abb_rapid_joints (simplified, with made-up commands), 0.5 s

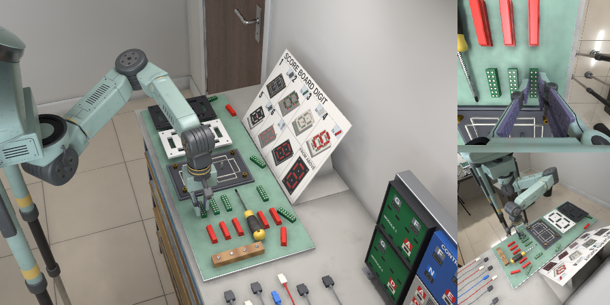R joints -41 106 85 123 74 86 9, 594 -153 37, 0 0 -100, -100 1 0, 16. Torso joints 618. Base. Camera 333 -1082 1115, 26 69 -67, 94 -34 0
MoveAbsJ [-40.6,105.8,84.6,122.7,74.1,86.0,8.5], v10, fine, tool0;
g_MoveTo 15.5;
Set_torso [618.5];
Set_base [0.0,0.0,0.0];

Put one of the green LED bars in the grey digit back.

MoveAbsJ [-40.9,107.0,82.3,121.9,71.8,87.4,9.1], v40, fine, tool0;
g_MoveTo 9.7;
Set_base [0.0,-0.1,0.0];
